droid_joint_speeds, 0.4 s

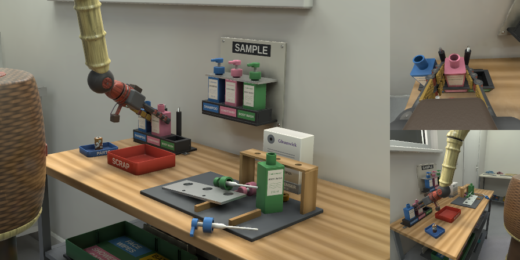R joints -39 51 35 80 28 -44 -8, 681 410 103, 80 23 -55, 27 -96 0, 49. Torso joints 419. Base. Camera -69 -1326 517, 44 87 -23, 89 -45 1

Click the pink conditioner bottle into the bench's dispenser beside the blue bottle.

[0.00, -0.04, 0.01, 0.03, -0.01, -0.01, 0.01, 0.70, 0.001, 0.000, 0.000, 0.000]
